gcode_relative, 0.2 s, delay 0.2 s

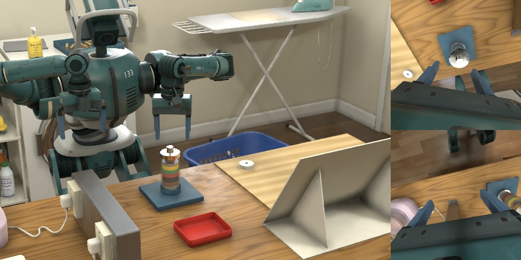R 375 -181 208, 0 0 -100, 0 100 0, 110. L 496 52 196, -1 0 -100, -48 -87 0, 76. Base. Camera 2027 -637 902, -83 41 -38, 45 90 0

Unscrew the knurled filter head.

T2 G91 G1 X0.6 Y-1.0 Z0.0
